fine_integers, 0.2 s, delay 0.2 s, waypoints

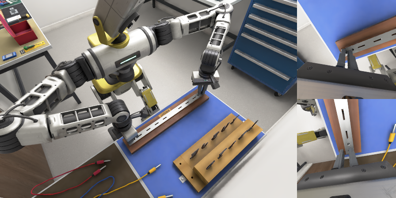R 312 -154 780, 1 0 -100, 100 7 0, 15. L 309 266 777, 1 0 -100, -56 -83 -1, 9. Base. Camera 631 -213 1439, -53 29 -79, 56 83 -7
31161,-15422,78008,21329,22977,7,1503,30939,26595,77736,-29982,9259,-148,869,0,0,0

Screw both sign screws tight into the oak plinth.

31298,-15459,77408,21339,23024,19,24,30887,26556,77292,-30064,9210,13,0,-8,5,2
